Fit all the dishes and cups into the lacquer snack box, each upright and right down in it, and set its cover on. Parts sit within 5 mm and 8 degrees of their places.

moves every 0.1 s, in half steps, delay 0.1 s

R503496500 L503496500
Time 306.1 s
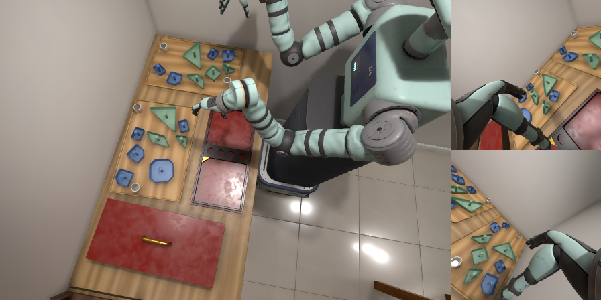C571 R511664445500600500402500521081t513490603i518589604m503590605e566675409 L489677346500600500598500480080t513510603i518411604m503410605e555688324

Re502506512
Re505514527
Re507518536
R503498500e505514535
Re505508522
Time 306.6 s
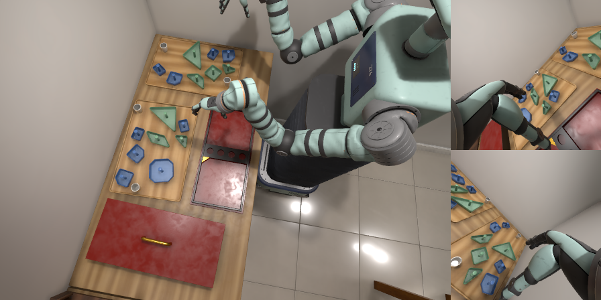C571 R511664445500600500402500521081t513490603i518589604m503590605e567678415 L489677346500600500598500480080t513510603i518411604m503410605e555688324

hold
hold
hold
hold
B500500502
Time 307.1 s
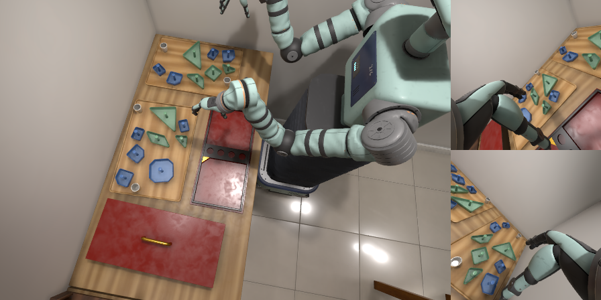C571 R511664445500600500402500521081t513490603i518589604m503590605e567678416 L489677346500600500598500480080t513510603i518411604m503410605e555688324

B500500508
B499500517
B498500527
B498500538
B497501547
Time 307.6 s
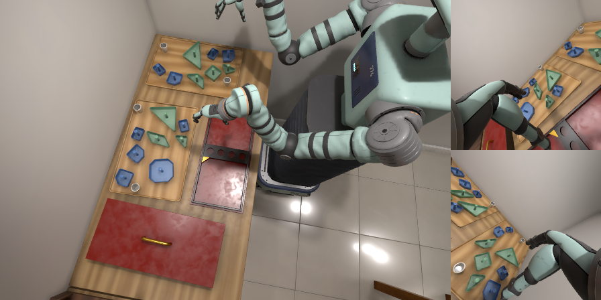C571 R505664436500600500401500512081t513490603i518589604m503590605e564678410 L491677335500600500599500488080t513510603i518411604m503410605e559688318

B497501555
B497500561
B496500567
B496501572
B496501575
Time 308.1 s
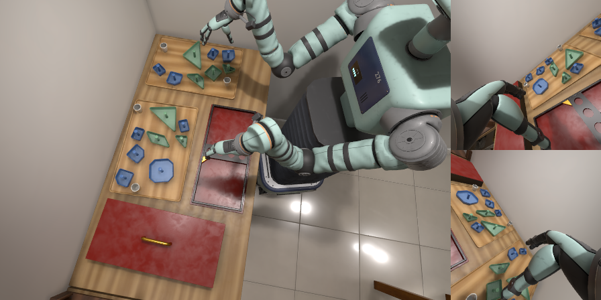C571 R493664404500600500401500488081t513490603i518589604m503590605e556678394 L504677303500600500599500512080t513510603i518411604m503410605e574688303

B496500578
B495500578
B495500577
B496501575
B496501571
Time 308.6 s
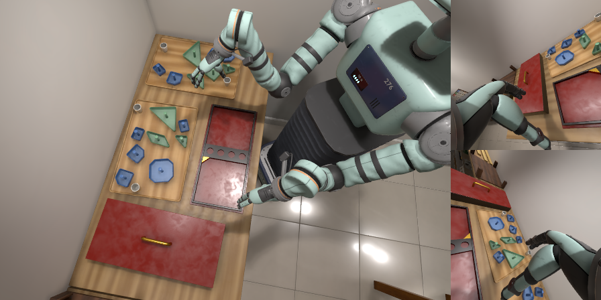C571 R489664363500600500409500459081t513490603i518589604m503590605e551678372 L529676270500600500591500541080t513510603i518411604m503410605e595688291

B496500566
B497500560
B497500553
B497500544
B498500535
